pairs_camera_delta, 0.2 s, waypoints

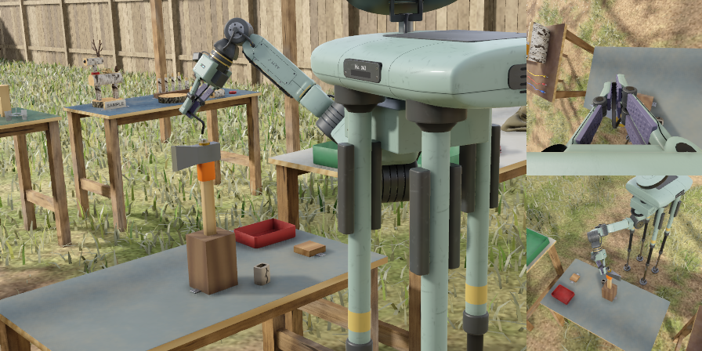R -203 -179 2023, -57 81 16, 55 23 81, 5. Base. Camera 784, -4 -97 -24

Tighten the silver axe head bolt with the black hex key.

position x=+2 y=+11 z=-6 rotation rx=-0.4 ry=-0.5 rz=-0.3 grip=-5 | base forward=+0 left=+0 turn_left=+0.0
